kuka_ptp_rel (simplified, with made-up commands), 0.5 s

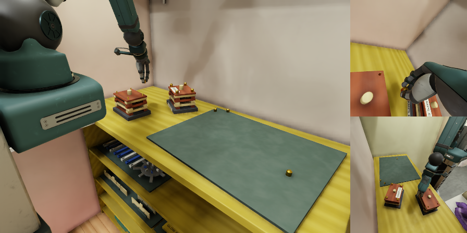R joints -24 43 103 -3 0, 601 262 162, 0 0 -100, 91 42 0, 7, tips 15 34 124, 24 56 125, 6 57 125. Torso joints 756. Base. Camera -106 -461 424, 72 55 -42, 60 -80 -1

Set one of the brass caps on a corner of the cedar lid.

PTP_REL {A1 -6.41, A2 4.77, A3 -5.13, A4 0.29, A5 -0.19}
GRIP(0.0)
